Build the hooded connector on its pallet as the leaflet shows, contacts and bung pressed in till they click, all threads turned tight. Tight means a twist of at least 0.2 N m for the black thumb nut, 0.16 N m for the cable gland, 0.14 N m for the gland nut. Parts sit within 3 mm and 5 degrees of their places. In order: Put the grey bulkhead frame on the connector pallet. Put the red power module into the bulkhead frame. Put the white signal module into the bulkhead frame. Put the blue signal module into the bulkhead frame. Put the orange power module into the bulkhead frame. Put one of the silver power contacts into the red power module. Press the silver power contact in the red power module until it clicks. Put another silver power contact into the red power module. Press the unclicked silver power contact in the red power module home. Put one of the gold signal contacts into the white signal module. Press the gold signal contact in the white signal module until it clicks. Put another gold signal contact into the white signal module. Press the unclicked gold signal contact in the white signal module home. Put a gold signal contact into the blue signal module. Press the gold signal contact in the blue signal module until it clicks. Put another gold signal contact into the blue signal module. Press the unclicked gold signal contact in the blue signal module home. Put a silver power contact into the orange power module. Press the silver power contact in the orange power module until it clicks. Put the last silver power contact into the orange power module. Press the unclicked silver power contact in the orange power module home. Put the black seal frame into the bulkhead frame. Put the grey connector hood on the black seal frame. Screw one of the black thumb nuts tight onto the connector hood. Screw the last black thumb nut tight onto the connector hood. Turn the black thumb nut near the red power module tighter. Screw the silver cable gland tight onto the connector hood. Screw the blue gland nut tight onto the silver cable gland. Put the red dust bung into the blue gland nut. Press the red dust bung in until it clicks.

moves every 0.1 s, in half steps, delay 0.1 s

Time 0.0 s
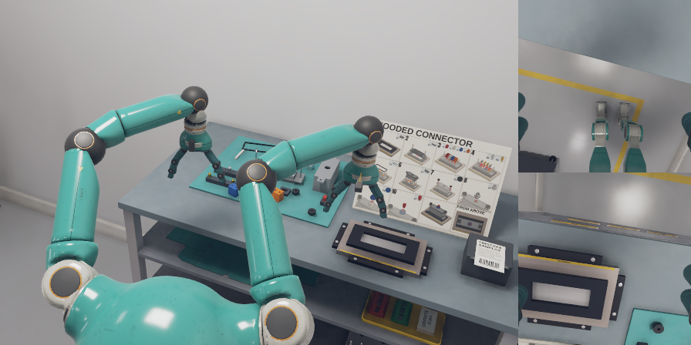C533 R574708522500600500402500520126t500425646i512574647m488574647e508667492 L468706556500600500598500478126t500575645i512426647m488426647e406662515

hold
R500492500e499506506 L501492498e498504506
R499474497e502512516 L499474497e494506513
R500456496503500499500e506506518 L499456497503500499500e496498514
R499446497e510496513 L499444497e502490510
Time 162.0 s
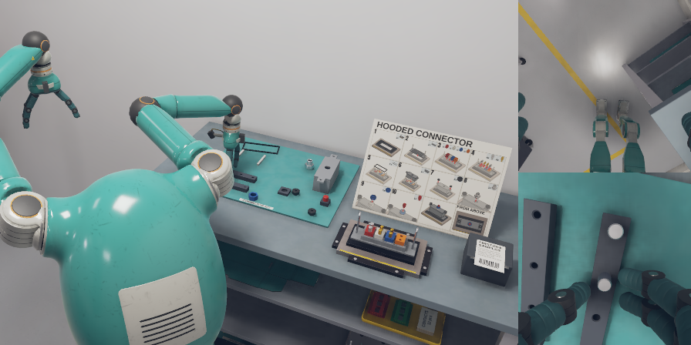C533 R488749634500600500518500598023t500479645i512519647m488520646e426679595 L352691607500600500590500544126t500575645i512426647m488426647e329659541

Rt500505500i500495500m500496500
hold
Rt500505500i500495500m500496500
Rt500505500i500495500m500496500
Rt500505500i500495500m500496500
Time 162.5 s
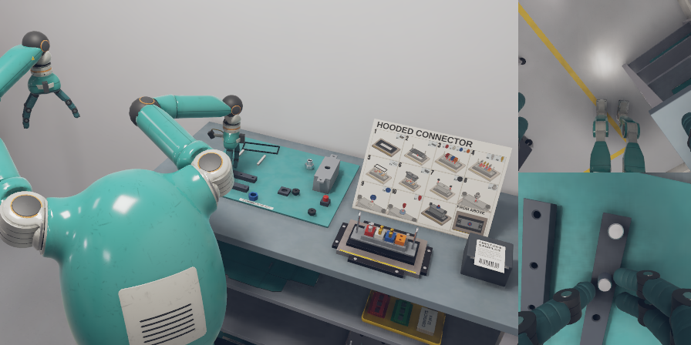C533 R488749634500600500518500598015t500484645i512515647m488516646e426679595 L352691607500600500590500544126t500575645i512426647m488426647e329659541

Rt500505500i500495500m500496500
Rt500505500i500495500m500496500
Rt500500499i500500499m500496501
Rt500499499i500500499m500496500
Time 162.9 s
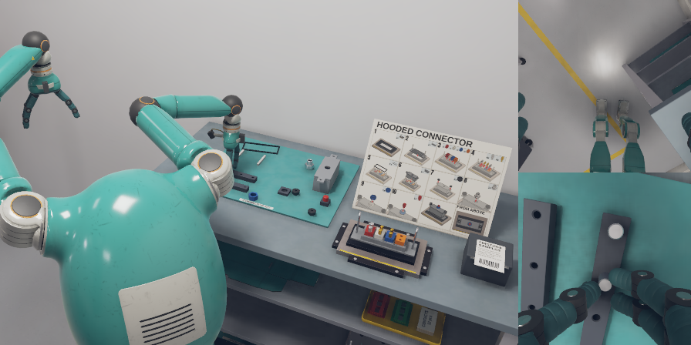C533 R488749634500600500518500598006t500489646i512512648m488511646e426679595 L352691607500600500590500544126t500575645i512426647m488426647e329659541

Rm500495500
Rt500501500i500499500m500499500
Rt500506498i500495498m500496498
Rt500511495i500491496m500493496
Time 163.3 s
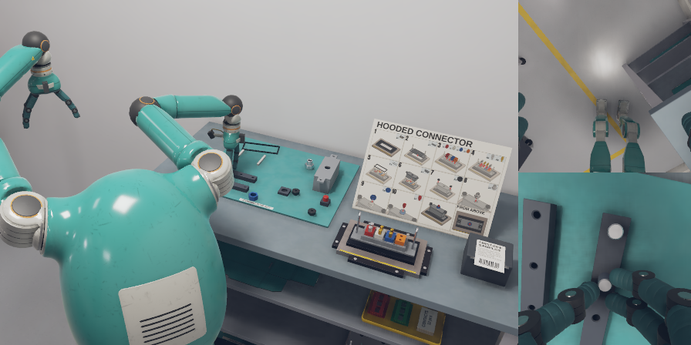C533 R488749634500600500518500598006t500487645i512512647m488507647e426679595 L352691607500600500590500544126t500575645i512426647m488426647e329659541

Rt500514494i500488495m500491496
Rt500511495
Ri500487495
hold
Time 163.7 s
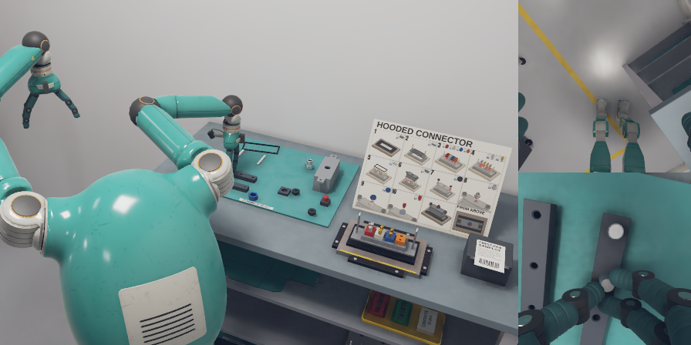C533 R488749634500600500518500598000t500491644i512512647m488501644e426679595 L352691607500600500590500544126t500575645i512426647m488426647e329659541

hold
R500496500
R500488500e503486499
R500480500
R500476500
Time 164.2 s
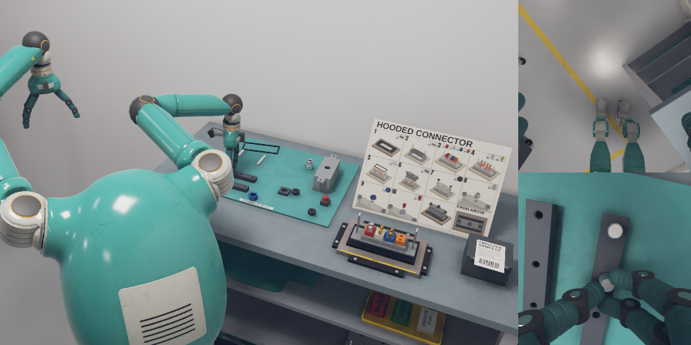C533 R488747634500600500518500598000t500491644i512512647m488501644e426677595 L352691607500600500590500544126t500575645i512426647m488426647e329659541

R500474500
R500476500
R500486500
hold
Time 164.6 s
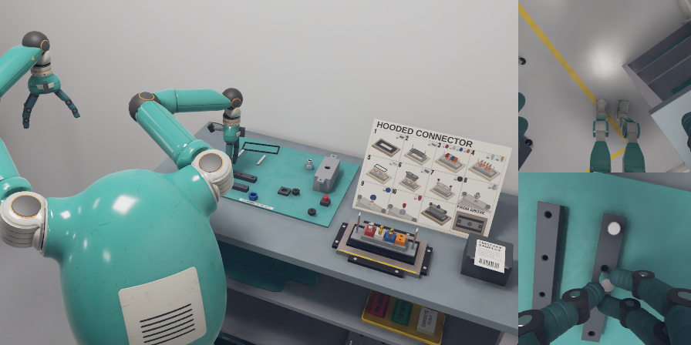C533 R488743634500600500518500598000t500491644i512512647m488501644e426674594 L352691607500600500590500544126t500575645i512426647m488426647e329659541

hold
R506484496
R513464490
R524442480
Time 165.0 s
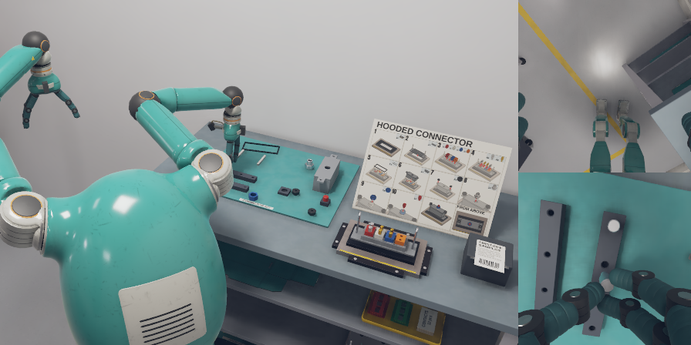C533 R490739634500600500518500598000t500491644i512512647m488501644e427672594 L352691607500600500590500544126t500575645i512426647m488426647e329659541

R536430472
R549426462502502501500e529442499
R562432452t500509496i500486494
R575446443
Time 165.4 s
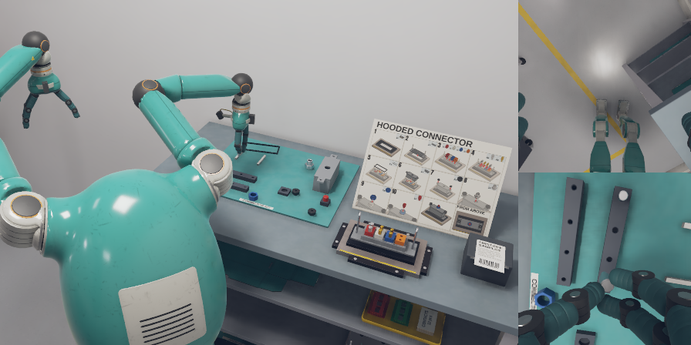C533 R498725627500600501518499598000t500491644i512512647m488501644e430664594 L352691607500600500590500544126t500575645i512426647m488426647e329659541

R581462437500500500500
R587480435502502501500e559460519
R587494433e566462519
R588500431503500499500e574468521
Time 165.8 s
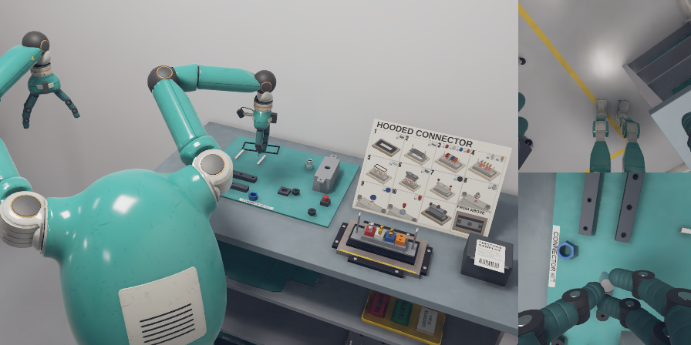C533 R518718612499600503519497598000t500491644i512512647m488501644e445652597 L352691607500600501590500544126t500575645i512426647m488426647e329659541

R587502433e576472520
R587500435503502499500e588468514
R588502431e593472512
R588502431e597476507
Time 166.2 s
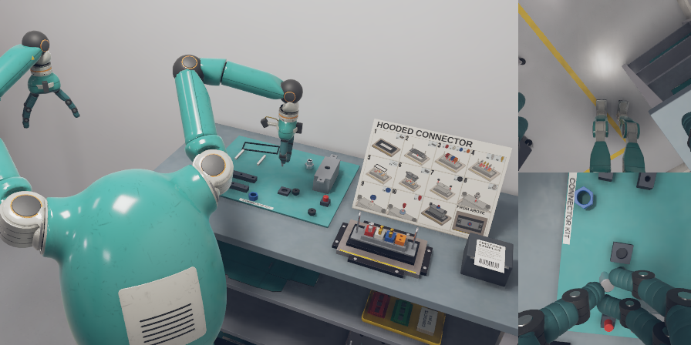C533 R534718599499600505520495598000t500491644i512512647m488501644e459647600 L352691607500600500590500544126t500575645i512426647m488426647e329659541

R587500433503502499500
R587500433
R588502431
R588502431502502501500
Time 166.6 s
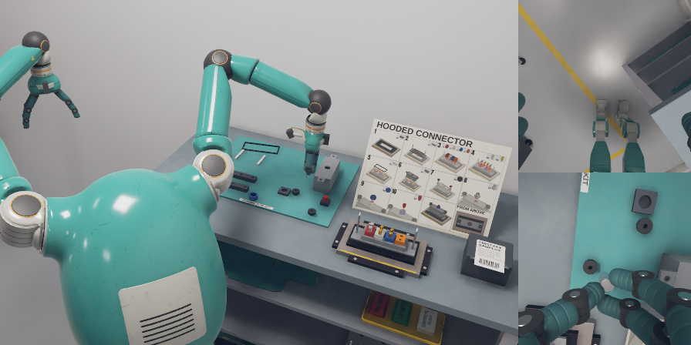C533 R555718582499600506521494598000t500491644i512512647m488501644e487642600 L352691607500600500590500544126t500575645i512426647m488426647e329659541

R587500433e603492472
R587500433503502499500
R586502432
R587502433e598530475
